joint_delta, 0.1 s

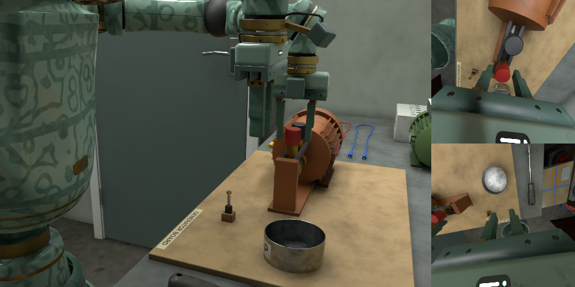R joints 109 28 -94 98 -116 108 -131, 494 -107 229, 0 0 -100, -25 -97 0, 26. L joints 97 20 -90 78 123 -107 -7, 555 91 165, -1 -1 -100, 99 -16 0, 43. Torso joints 294. Base. Camera 507 -705 383, -13 95 -29, 99 14 1

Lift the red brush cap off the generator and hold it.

R500500500500500500500500 L469498549498490453239500 B500500500
